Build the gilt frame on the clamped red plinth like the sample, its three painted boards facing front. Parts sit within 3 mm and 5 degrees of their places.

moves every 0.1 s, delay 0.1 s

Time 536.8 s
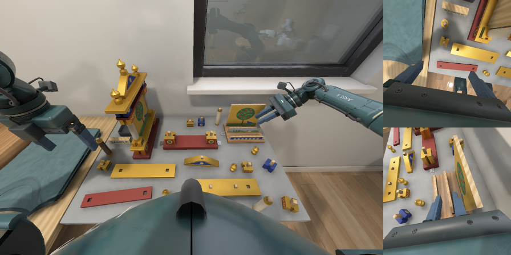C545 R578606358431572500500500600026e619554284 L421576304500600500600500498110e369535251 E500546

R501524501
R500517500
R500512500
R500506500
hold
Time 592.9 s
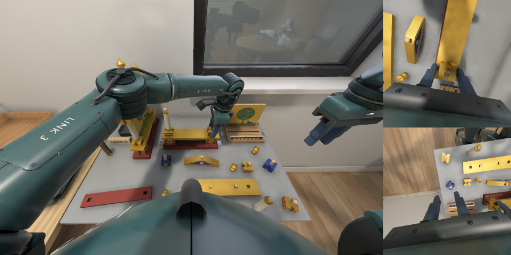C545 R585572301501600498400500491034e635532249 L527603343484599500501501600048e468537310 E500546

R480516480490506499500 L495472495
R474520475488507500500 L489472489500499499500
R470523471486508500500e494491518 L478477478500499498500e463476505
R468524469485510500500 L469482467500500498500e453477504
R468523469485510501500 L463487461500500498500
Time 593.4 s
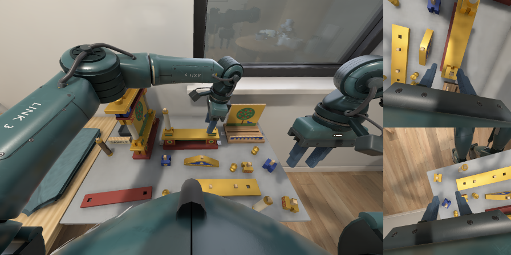C545 R570583287500597476400501505040e633529258 L518591334486599500501500600048e453527312 E500546

R469523471485509502500 L462490459499500498500
R473520475487508502500 L462492460499500498500
R477516479490507502500 L461492459499500498500
R483511484493505502500 L461492460499500498500
R489508489495503501500 L461492460499500498500
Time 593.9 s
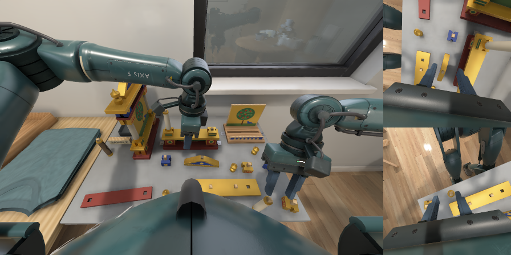C545 R557593274492589456402500519040e629530268 L496586312490599501501500600048e427521309 E500546

R494505495 L458492463499500498500
L455491467499500498500
L452490473499499498500
L449490479499499498500e445501462
L447490487499500498500
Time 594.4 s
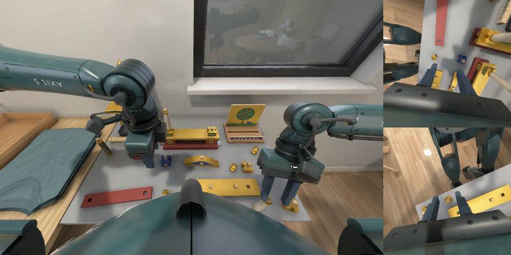C545 R555594273491588454402501520040e628530270 L471580297494600500500500600048e398520295 E500546

L446489495
L445489502499500499500
L445489507499500498500
L445489511
L447490512500500499500
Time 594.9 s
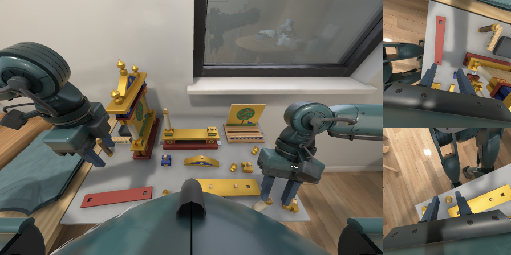C545 R555594273491588454402500520040e628530270 L442574298498600500500500600048e375529267 E500546

L453491511500500499500
L460493510499500499500
L470494508
L480496505500500500500
L489498503
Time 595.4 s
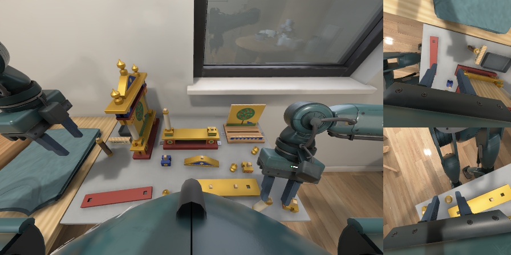C545 R555594273491588454402500520040e628530270 L423570303501600499501501600048e370535253 E500546

hold
hold
hold
R500507500
R500516500
R501522500e498505505
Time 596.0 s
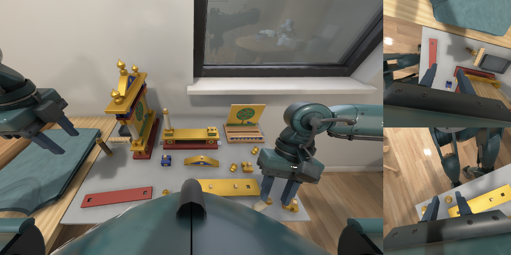C545 R555596273491588454402500520040e628531270 L422570304500600500500500600048e369535253 E500546

R501525500e497505506
R501523500
R500518500
R500514501
R500510501
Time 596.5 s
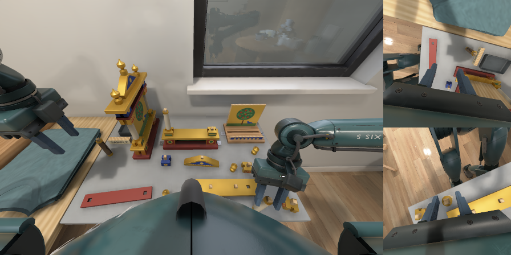C545 R555607273491588454402500520040e627534273 L422570303500600500500500600048e369535253 E500546

R500505500
hold
hold
R500500500500501500472
hold
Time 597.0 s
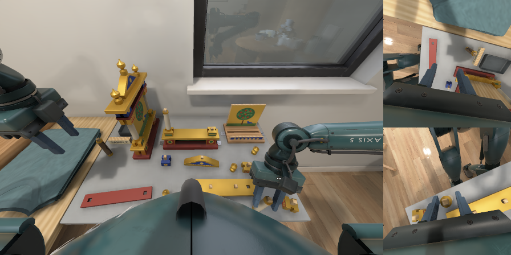C545 R555609273491588454402500520038e627535273 L422570304500600500500500600048e369535253 E500546

hold
hold
hold
hold
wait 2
R499492503500499500500
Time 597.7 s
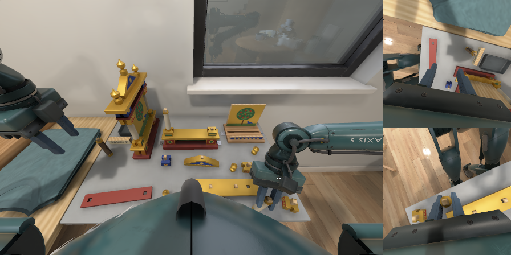C545 R555609273490588454402500521020e627535273 L422570304500600500500500600048e369535253 E500546

R497483507
R493478517500499500500
R488477527500498500500
R484477536500497500500e480484525
R483478541500497500500e476484527
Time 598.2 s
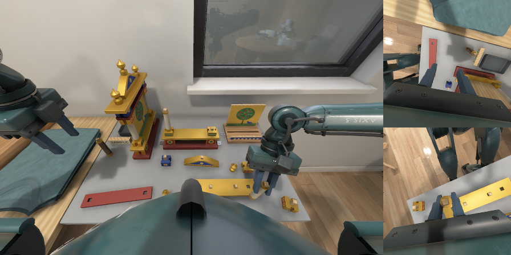C545 R551598284492588454402501518020e621529280 L422570303500600500500500600048e369535253 E500546

R482479543500497500500e474487527
R481481544500497501500e474490525
R481481544500497501500e472491524
R482481543500497500500e470492523
R482482543e468493522
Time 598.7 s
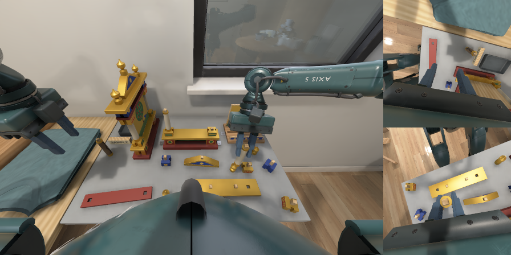C545 R541588308495588453401500512020e606523294 L422571304500600500500500600048e369535253 E500546

R482483543501498500500
R482482544501497500500
R482482544500497500500
R482484544500497500500
R482488542501497500500
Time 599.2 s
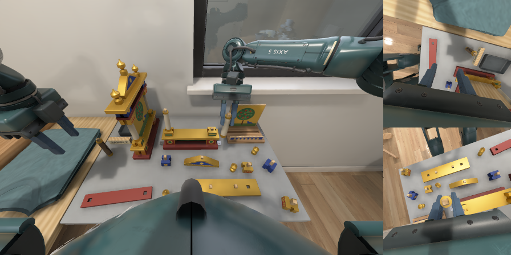C545 R531578332497588452400500507020e586522305 L422570304500600500500500600048e369535253 E500546

R485494537501498500500
R488500530501499500500
R493507520501499500500
R496510511
R499507505
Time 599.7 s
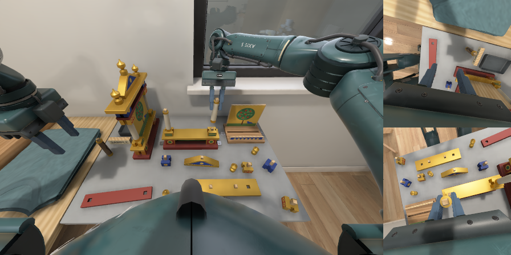C545 R526579346498588453400500504020e570526310 L422570304500600500500500600048e369535253 E500546

hold
hold
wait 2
R500501499
R500501497e501496500
R500501495
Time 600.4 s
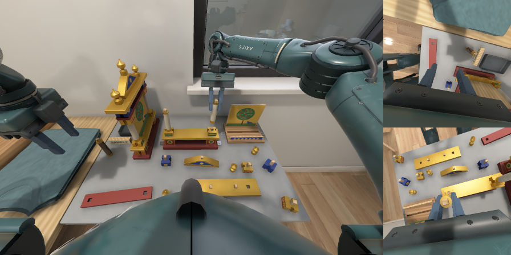C545 R526579346498588453400500504020e570526310 L422570304500600500500500600048e369535253 E500546

R500501494
R500501494
R500501495
R500501495500500499500
R500502495
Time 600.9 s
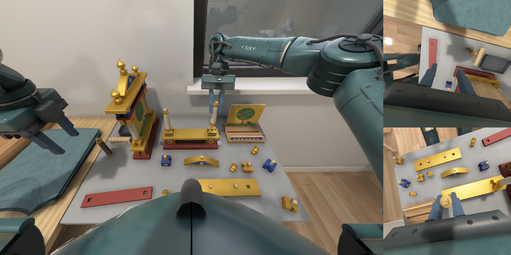C545 R526580343498588453400500504020e573525310 L422570304500600500500500600048e369535253 E500546

R500503495
R500504497
R500505499
R500505500
R500506500
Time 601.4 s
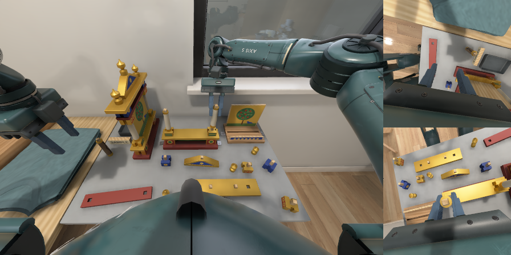C545 R526582342499588453400501504020e574526310 L422570304500600500500500600048e369535253 E500546

R500506500
R500505500
R500505500
R500508500
R501508500
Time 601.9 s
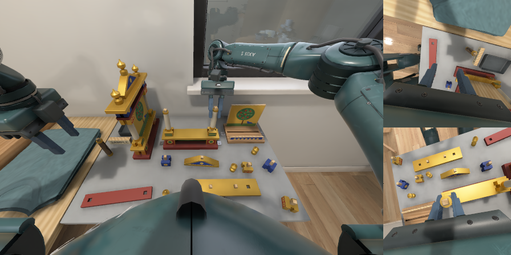C545 R525585341499588453400501504020e574527310 L422570304500600500500500600048e369535253 E500546

R501504500
hold
R500502500
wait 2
R501501500500500500514
hold
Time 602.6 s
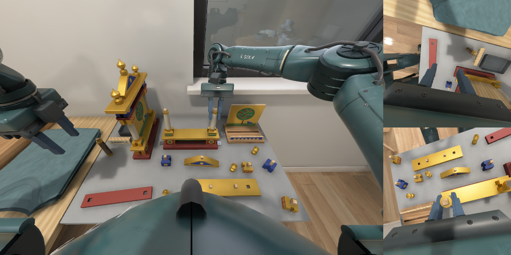C545 R526586341499588453400501504020e575528310 L422570304500600500500500600048e369535253 E500546

R500500500
hold
hold
hold
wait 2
R500489500
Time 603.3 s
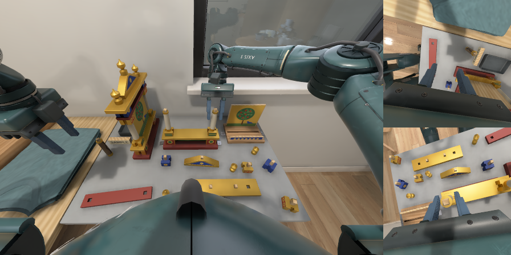C545 R526586341499588453400501504034e575528310 L422570304500600500500500600048e369535253 E500546

R500478500
R500469500
R501468498500500500512
R506478491503500500500e513482493
R511493481505500500500
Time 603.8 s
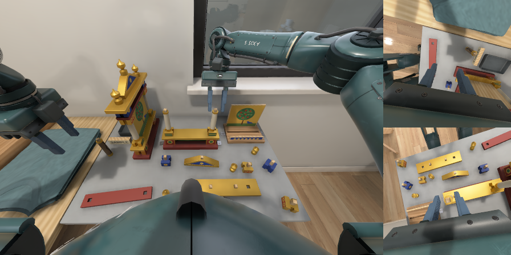C545 R526573341499589454400501504040e577520308 L422570304500600500500500600048e370535253 E500546

R517508471508500500500
R521520464510501499500
R523528462511501499500
R524532464511500500500
R527536469511500500500e540505476
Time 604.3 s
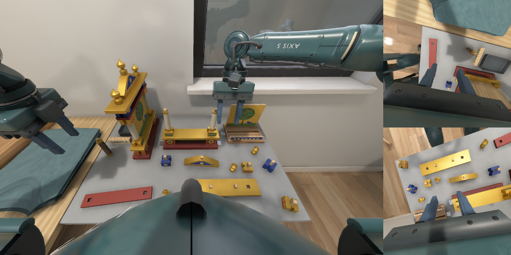C545 R536581324499596471400501505046e601519297 L422570304500600500500500600048e369535253 E500546

R530539474511501499500
R531541479511501499500
R531540485511500499500
R528536490510500500500
R524530494508500500500
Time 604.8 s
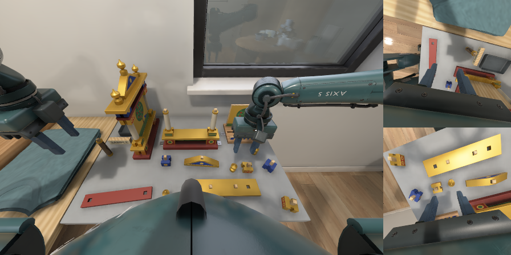C545 R552603312500600492400501506046e618526284 L422571304500600500500500600048e369535253 E500546

R518523497506500499500
R512516499504500499500e506504493
R506508500
hold
hold
